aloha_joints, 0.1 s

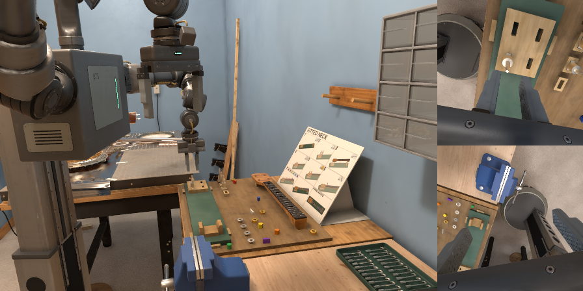R joints 152 39 -124 130 -68 41 -141, 381 -280 1342, 0 0 -100, -70 -72 0, 110. L joints 94 59 -123 138 -68 -21 87, 318 358 1015, 1 0 -100, 98 22 1, 27. Torso joints 906. Base. Camera 502 -921 1417, -5 97 -23, 100 4 -4
[1.634, 1.038, -2.140, 2.414, -1.184, -0.359, 1.518, 0.24, 2.655, 0.688, -2.171, 2.271, -1.182, 0.710, -2.467, 1.00, 0.906, 0.000, 0.000, 0.000]

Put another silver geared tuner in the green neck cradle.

[1.768, 1.054, -2.122, 2.392, -1.234, -0.209, 1.497, 0.29, 2.647, 0.687, -2.172, 2.274, -1.177, 0.701, -2.463, 1.00, 0.909, 0.000, 0.000, 0.000]
